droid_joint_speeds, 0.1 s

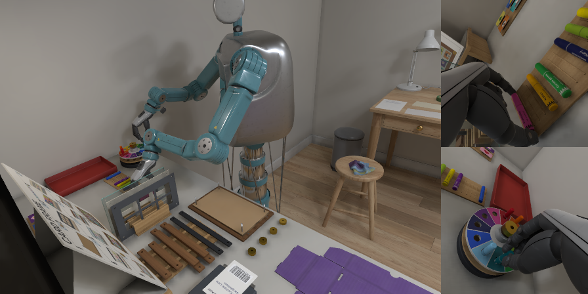R joints 40 23 -49 99 22 -73 34, 519 -94 919, 1 1 -100, 96 28 2, 1, tips 15 39 125, 25 56 126, 6 54 125. L joints 35 27 -52 90 2 -99 79, 476 265 838, -15 17 -97, -74 -68 0, 45, tips 15 -5 124, 15 -87 125, 6 -43 74. Torso joints 381. Base. Camera 235 1212 1496, -6 -89 -46, -99 11 -8

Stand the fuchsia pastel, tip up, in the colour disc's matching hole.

[-0.05, 0.00, -0.02, -0.05, -0.09, 0.12, 0.01, 1.00, 0.000, 0.000, 0.000, 0.000, 0.000, 0.000, 0.000, 0.000, 0.000, 0.00, 0.00, 0.00, 0.00, 0.00, 0.00, 0.00, 0.69, -0.001, -0.023, -0.001, 0.001, 0.018, -0.001, 0.000, 0.000, -0.011, 0.000, 0.000, 0.000, 0.00]
